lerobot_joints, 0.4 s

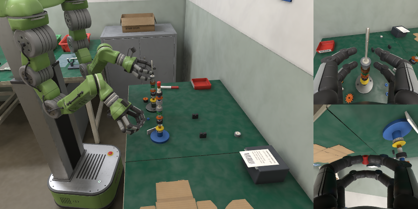R joints 17 -24 33 120 150 97 61, 501 -327 125, 71 -22 -67, 30 95 0, 7, tips 18 -12 130, 18 12 130, -18 5 129, -18 -5 130. L joints -42 -27 43 115 119 86 -86, 505 3 220, 92 -7 -38, -8 -100 0, 38, tips 18 27 147, 18 -27 147, -18 -27 147, -18 27 147. Torso joints 639. Base. Camera 650 -981 678, -10 83 -55, 99 11 -2
{"right_j1.pos": 17.1, "right_j2.pos": -23.9, "right_j3.pos": 32.9, "right_j4.pos": 120.0, "right_j5.pos": 150.4, "right_j6.pos": 97.2, "right_j7.pos": 60.7, "right_grip.pos": 6, "right_thumb_x.pos": 18.1, "right_thumb_y.pos": -11.5, "right_thumb_z.pos": 130.3, "right_index_x.pos": 18.4, "right_index_y.pos": 11.6, "right_index_z.pos": 130.1, "right_middle_x.pos": -18.4, "right_middle_y.pos": 4.7, "right_middle_z.pos": 129.2, "right_ring_x.pos": -18.4, "right_ring_y.pos": -5.0, "right_ring_z.pos": 129.5, "left_j1.pos": -42.4, "left_j2.pos": -26.9, "left_j3.pos": 43.2, "left_j4.pos": 114.5, "left_j5.pos": 118.5, "left_j6.pos": 85.7, "left_j7.pos": -85.7, "left_grip.pos": 30, "left_thumb_x.pos": 18.4, "left_thumb_y.pos": 26.8, "left_thumb_z.pos": 146.6, "left_index_x.pos": 18.4, "left_index_y.pos": -27.1, "left_index_z.pos": 146.8, "left_middle_x.pos": -18.4, "left_middle_y.pos": -26.8, "left_middle_z.pos": 146.9, "left_ring_x.pos": -18.4, "left_ring_y.pos": 26.8, "left_ring_z.pos": 146.5, "t1.pos": 638.6, "forward.pos": 0.0, "left.pos": 0.0, "turn_left.pos": 0.0}

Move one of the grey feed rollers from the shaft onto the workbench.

{"right_j1.pos": 17.1, "right_j2.pos": -23.9, "right_j3.pos": 32.9, "right_j4.pos": 120.0, "right_j5.pos": 150.4, "right_j6.pos": 97.2, "right_j7.pos": 60.7, "right_grip.pos": 0, "right_thumb_x.pos": 18.4, "right_thumb_y.pos": 4.5, "right_thumb_z.pos": 119.4, "right_index_x.pos": 13.4, "right_index_y.pos": -13.4, "right_index_z.pos": 110.1, "right_middle_x.pos": -18.4, "right_middle_y.pos": -19.2, "right_middle_z.pos": 110.5, "right_ring_x.pos": -18.4, "right_ring_y.pos": 19.2, "right_ring_z.pos": 110.5, "left_j1.pos": -41.4, "left_j2.pos": -25.5, "left_j3.pos": 43.0, "left_j4.pos": 113.1, "left_j5.pos": 119.6, "left_j6.pos": 84.7, "left_j7.pos": -85.7, "left_grip.pos": 30, "left_thumb_x.pos": 18.4, "left_thumb_y.pos": 27.1, "left_thumb_z.pos": 146.5, "left_index_x.pos": 18.4, "left_index_y.pos": -26.4, "left_index_z.pos": 146.8, "left_middle_x.pos": -18.4, "left_middle_y.pos": -26.5, "left_middle_z.pos": 146.8, "left_ring_x.pos": -18.4, "left_ring_y.pos": 26.1, "left_ring_z.pos": 146.6, "t1.pos": 638.6, "forward.pos": 0.0, "left.pos": -0.1, "turn_left.pos": 0.0}
